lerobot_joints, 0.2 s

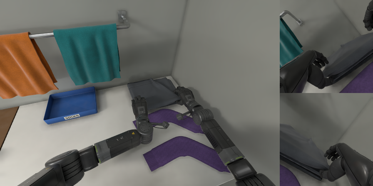R joints 13 28 -14 83 31 -10 -2, 596 -291 859, 66 10 -74, 73 12 67, 43, tips 15 18 124, 21 76 126, 4 76 125, -12 76 122, -27 79 109. L joints 38 2 -76 75 -43 -70 92, 548 -68 858, 67 2 -74, -74 -2 -67, 44, tips 15 -17 124, 21 -76 125, 4 -76 125, -13 -76 121, -27 -78 109. Torso joints 353. Base. Head -6 45. Camera 76 -10 1447, 70 -7 -71, -10 -99 0
{"right_j1.pos": 12.5, "right_j2.pos": 28.2, "right_j3.pos": -13.7, "right_j4.pos": 83.4, "right_j5.pos": 31.2, "right_j6.pos": -10.5, "right_j7.pos": -1.5, "right_grip.pos": 45, "right_thumb_x.pos": 14.9, "right_thumb_y.pos": 18.2, "right_thumb_z.pos": 124.2, "right_index_x.pos": 21.0, "right_index_y.pos": 76.4, "right_index_z.pos": 125.7, "right_middle_x.pos": 4.2, "right_middle_y.pos": 76.4, "right_middle_z.pos": 125.4, "right_ring_x.pos": -12.3, "right_ring_y.pos": 76.4, "right_ring_z.pos": 121.8, "right_little_x.pos": -27.4, "right_little_y.pos": 78.6, "right_little_z.pos": 108.8, "left_j1.pos": 38.4, "left_j2.pos": 2.2, "left_j3.pos": -76.4, "left_j4.pos": 74.5, "left_j5.pos": -43.3, "left_j6.pos": -69.6, "left_j7.pos": 92.1, "left_grip.pos": 46, "left_thumb_x.pos": 15.2, "left_thumb_y.pos": -16.9, "left_thumb_z.pos": 124.3, "left_index_x.pos": 21.0, "left_index_y.pos": -76.2, "left_index_z.pos": 125.5, "left_middle_x.pos": 4.0, "left_middle_y.pos": -76.3, "left_middle_z.pos": 125.2, "left_ring_x.pos": -12.6, "left_ring_y.pos": -76.2, "left_ring_z.pos": 121.2, "left_little_x.pos": -27.3, "left_little_y.pos": -78.2, "left_little_z.pos": 108.9, "t1.pos": 352.9, "forward.pos": 0.0, "left.pos": 0.0, "turn_left.pos": 0.0, "pan.pos": -5.9, "tilt.pos": 44.9}

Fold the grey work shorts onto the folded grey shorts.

{"right_j1.pos": 11.0, "right_j2.pos": 28.6, "right_j3.pos": -13.0, "right_j4.pos": 84.8, "right_j5.pos": 31.1, "right_j6.pos": -10.4, "right_j7.pos": -1.4, "right_grip.pos": 48, "right_thumb_x.pos": 15.6, "right_thumb_y.pos": 15.3, "right_thumb_z.pos": 124.8, "right_index_x.pos": 21.0, "right_index_y.pos": 76.3, "right_index_z.pos": 125.8, "right_middle_x.pos": 3.7, "right_middle_y.pos": 76.9, "right_middle_z.pos": 125.1, "right_ring_x.pos": -12.4, "right_ring_y.pos": 76.1, "right_ring_z.pos": 121.9, "right_little_x.pos": -27.4, "right_little_y.pos": 78.6, "right_little_z.pos": 108.7, "left_j1.pos": 37.7, "left_j2.pos": 2.2, "left_j3.pos": -76.6, "left_j4.pos": 75.8, "left_j5.pos": -43.7, "left_j6.pos": -70.6, "left_j7.pos": 91.7, "left_grip.pos": 46, "left_thumb_x.pos": 15.1, "left_thumb_y.pos": -17.0, "left_thumb_z.pos": 124.3, "left_index_x.pos": 21.1, "left_index_y.pos": -77.0, "left_index_z.pos": 125.4, "left_middle_x.pos": 3.8, "left_middle_y.pos": -77.1, "left_middle_z.pos": 125.2, "left_ring_x.pos": -12.6, "left_ring_y.pos": -76.3, "left_ring_z.pos": 121.1, "left_little_x.pos": -27.3, "left_little_y.pos": -78.3, "left_little_z.pos": 108.9, "t1.pos": 352.9, "forward.pos": 0.0, "left.pos": 0.0, "turn_left.pos": 0.0, "pan.pos": -5.9, "tilt.pos": 45.0}
